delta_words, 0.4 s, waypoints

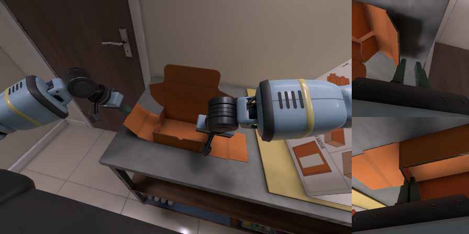R 133 417 308, 11 90 42, -97 0 25, 2. L -205 402 408, 37 87 32, -90 25 35, 22. Base. Head 13 47. Camera 1287, 0 73 68, 100 0 0

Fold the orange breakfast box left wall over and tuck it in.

R down 6 tipaway 0 close 2 L right 37 up 32 near 4 tipnear 2 cw 4 tipright 9 open 46 B500500500
